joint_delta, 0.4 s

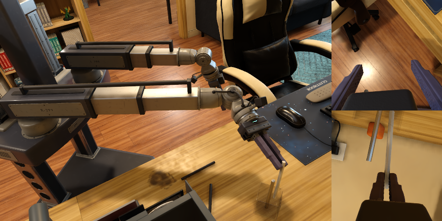R joints -11 148 160 -71 -63 -107, 892 -204 162, 62 -73 -29, 73 67 -13, 7. L joints 5 63 97 0 -70 5, 689 228 8, 34 3 -94, 17 -99 3, 80. Torso joints 493. Camera 793 -671 721, -31 71 -64, 95 30 -12

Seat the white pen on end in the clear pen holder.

R518506506584502453493
